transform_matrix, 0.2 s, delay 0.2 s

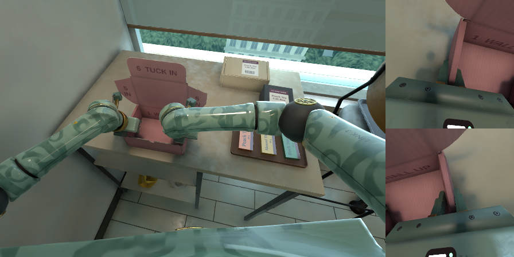R 470 0 36, 39 -9 -92, -26 -97 -2, 21. L 521 198 28, 45 -11 -89, -26 -97 -1, 9. Base. Camera 113 -5 583, 57 -4 -82, -7 -100 0
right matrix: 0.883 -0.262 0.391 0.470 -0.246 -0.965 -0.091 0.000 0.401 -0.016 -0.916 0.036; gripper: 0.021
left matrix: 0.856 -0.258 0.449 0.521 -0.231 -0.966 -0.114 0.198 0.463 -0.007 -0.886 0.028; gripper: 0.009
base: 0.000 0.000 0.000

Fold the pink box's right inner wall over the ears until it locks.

right matrix: 0.849 -0.269 0.455 0.474 -0.239 -0.963 -0.123 -0.007 0.471 -0.004 -0.882 0.030; gripper: 0.009
left matrix: 0.852 -0.268 0.449 0.521 -0.232 -0.963 -0.134 0.198 0.468 0.010 -0.883 0.029; gripper: 0.005
